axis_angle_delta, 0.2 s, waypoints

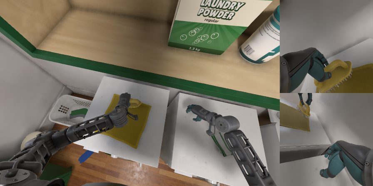R 451 -282 101, 0 0 -100, 71 71 0, 45, tips 15 17 124, 21 77 126, 4 77 125, -12 76 122. L 435 149 135, 21 3 -98, -96 -20 -21, 21, tips 16 -30 124, 21 -66 125, 4 -65 125, -12 -64 122. Base. Head 14 66. Camera 218 15 819, 39 10 -91, 24 -97 0

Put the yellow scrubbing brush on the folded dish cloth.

right position: -0.1 -0.2 0.0; rotation: -0.70 0.71 0.11 0.1; gripper: 4.4; thumb: 0.0 0.0 0.0; index: 0.0 0.0 0.0; middle: 0.0 0.0 0.0; ring: 0.0 0.0 0.0
left position: -0.1 -0.2 0.0; rotation: -0.68 0.64 -0.36 0.1; gripper: 0.6; thumb: 0.0 -2.6 -1.0; index: -0.1 1.6 -0.5; middle: 0.0 0.6 -0.2; ring: 0.0 0.5 -0.2
base: -0.1 -2.1 0.6
